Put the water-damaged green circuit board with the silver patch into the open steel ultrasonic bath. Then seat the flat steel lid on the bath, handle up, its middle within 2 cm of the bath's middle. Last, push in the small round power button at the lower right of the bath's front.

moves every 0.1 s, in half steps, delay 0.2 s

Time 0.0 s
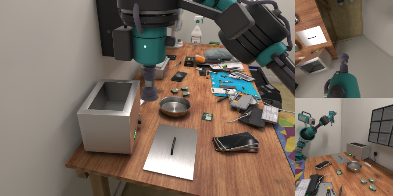C531 R501537309500600501474501403040e549524348

hold
R500508500
R498522500e498520502
R496538502500500498500e494538501
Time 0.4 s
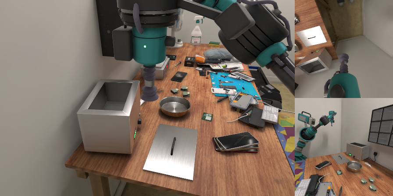C531 R501537309500600501474501403040e549524348

R498546502e494546505
R500548500e497544510
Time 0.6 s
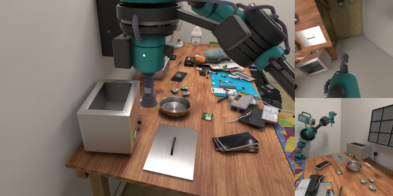C531 R500541309501600501474501403040e549526349

R502544500e497540508
R502532498e498536504
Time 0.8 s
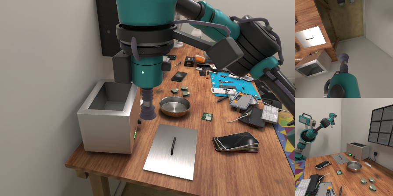C531 R500548309501600501474501403040e548534350

R502516498500500502500e498528500
Re502512498
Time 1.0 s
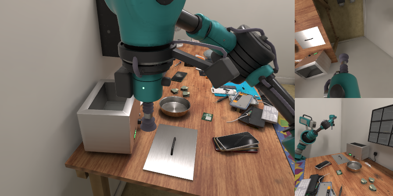C531 R500551309501600501474501403040e548536350

R502500500
hold
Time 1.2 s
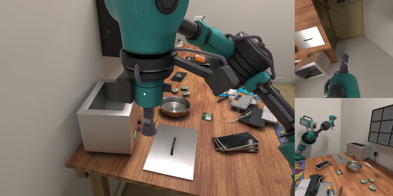C531 R501552309500600501474501403040e547539350

hold
hold
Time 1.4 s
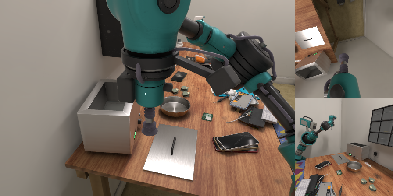C531 R501552309500600501474501403040e548539350

R498502504498502500500
R488504521496510502500
R473510554490524505500
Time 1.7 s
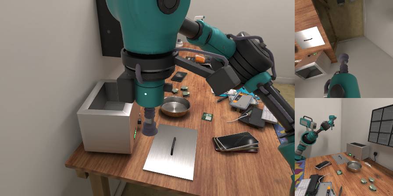C531 R501552309500600500474500403040e548539350

R460520595481540508500
R452536638477558510500
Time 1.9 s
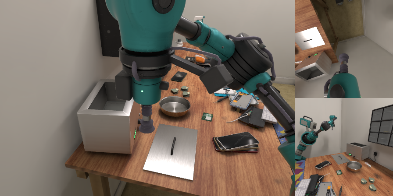C531 R498553315498600497466496406040e549541352

R456558683475574508500
R477584723477588506500
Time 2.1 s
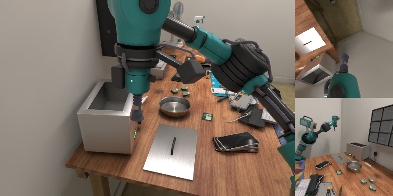C531 R492557329493599488447487416040e552547358

R514612754482598502500
R563638772486604497500
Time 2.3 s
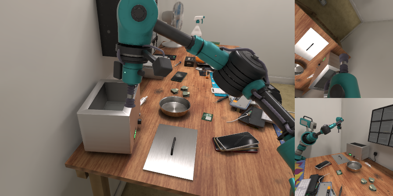C531 R489563346488598483429480432040e554550362

R618654769493606489500
R670660745497604484500
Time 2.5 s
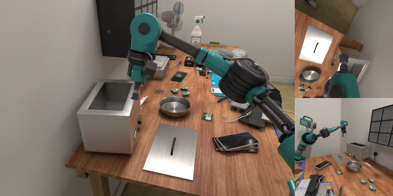C531 R493576375482597482409477465040e561559369

R711654711502598478500
R727634664506588474500
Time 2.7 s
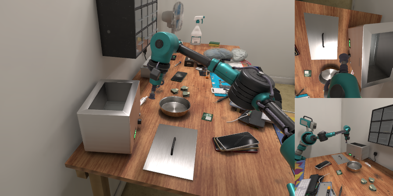C531 R507594404481597487402481504040e570568374

R719606617506574474500
R688578576506556476500
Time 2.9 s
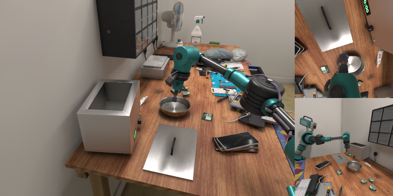C531 R531610426486599493408489538040e581575376

R637550544506538482500
R575524518503520490500
